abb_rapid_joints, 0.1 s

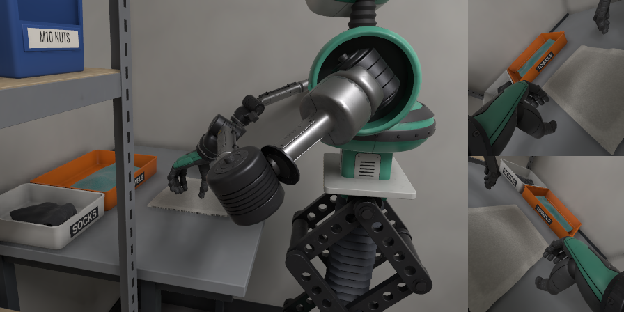R joints 22 84 -44 126 51 -35 33, 411 -250 77, 4 7 -100, 92 38 6, 45, tips 15 17 124, 21 77 125, 4 77 125, -13 77 121, -27 79 109. L joints 50 46 -73 126 25 -70 61, 404 39 80, 2 -7 -100, -94 33 -4, 44, tips 15 -17 124, 21 -76 125, 4 -76 125, -12 -77 122, -28 -79 109. Torso joints 308. Base. Camera 106 942 470, 20 -94 -29, -97 -22 5
T_ROB_R: MoveAbsJ [22.2,83.9,-44.1,126.5,50.7,-35.5,32.6], vmax, fine, tool0;
T_ROB_R: g_MoveTo 44.9;
T_ROB_R: Set_thumb [15.1,16.8,124.2];
T_ROB_R: Set_index [21.2,76.7,125.0];
T_ROB_R: Set_middle [4.1,76.7,125.1];
T_ROB_R: Set_ring [-12.5,76.5,121.5];
T_ROB_R: Set_little [-27.5,78.8,109.1];
T_ROB_L: MoveAbsJ [49.8,45.8,-73.0,126.3,25.1,-70.3,61.2], vmax, fine, tool0;
T_ROB_L: g_MoveTo 44.3;
T_ROB_L: Set_thumb [15.2,-16.9,124.3];
T_ROB_L: Set_index [21.0,-76.0,125.3];
T_ROB_L: Set_middle [3.7,-76.4,125.4];
T_ROB_L: Set_ring [-12.4,-77.0,121.5];
T_ROB_L: Set_little [-27.8,-79.0,109.3];
Set_torso [308.0];
Set_base [0.0,0.0,0.0];

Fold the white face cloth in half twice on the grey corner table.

T_ROB_R: MoveAbsJ [20.8,78.0,-43.3,127.9,38.1,-44.0,49.5], vmax, fine, tool0;
T_ROB_R: Set_thumb [15.2,16.9,124.2];
T_ROB_R: Set_index [21.2,76.8,124.9];
T_ROB_R: Set_middle [4.0,77.1,125.7];
T_ROB_R: Set_little [-27.4,78.9,109.1];
T_ROB_L: MoveAbsJ [48.0,38.8,-73.0,122.8,19.8,-77.3,69.6], vmax, fine, tool0;
T_ROB_L: g_MoveTo 44.7;
T_ROB_L: Set_thumb [15.3,-17.0,124.3];
T_ROB_L: Set_index [21.0,-75.9,125.3];
T_ROB_L: Set_middle [3.6,-76.5,125.4];
T_ROB_L: Set_ring [-12.4,-77.1,121.5];
T_ROB_L: Set_little [-27.8,-79.1,109.3];
Set_base [-0.1,0.0,0.0];
